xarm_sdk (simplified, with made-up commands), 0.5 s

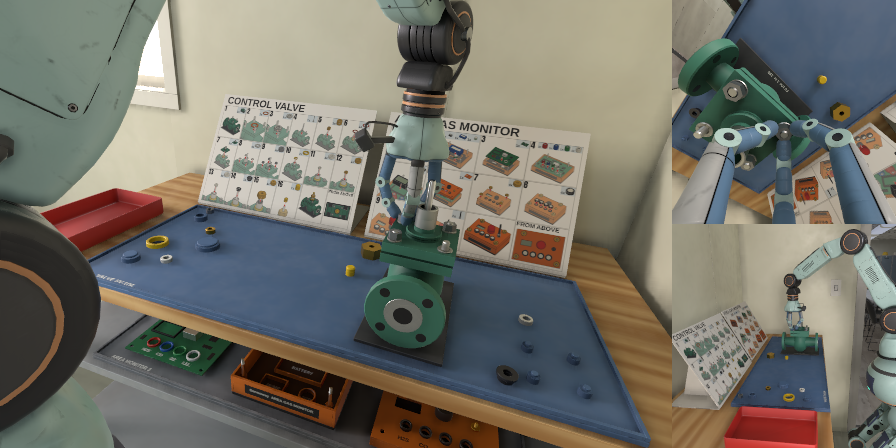R 445 -164 1022, -1 1 -100, 96 27 0, 15, tips 0 -16 147, 14 8 147, -12 7 147. Base. Camera -106 -242 1238, 86 30 -41, 36 -93 6
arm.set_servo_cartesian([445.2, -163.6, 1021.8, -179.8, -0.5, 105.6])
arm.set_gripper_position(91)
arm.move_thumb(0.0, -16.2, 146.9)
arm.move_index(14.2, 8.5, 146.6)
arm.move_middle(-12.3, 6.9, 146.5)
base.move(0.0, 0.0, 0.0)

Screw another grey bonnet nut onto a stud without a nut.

arm.set_servo_cartesian([445.0, -163.6, 1022.0, -179.7, -0.1, 56.6])
arm.set_gripper_position(2)
arm.move_thumb(0.0, -6.0, 142.1)
arm.move_index(1.2, 1.6, 140.0)
arm.move_middle(-2.3, 1.6, 140.5)
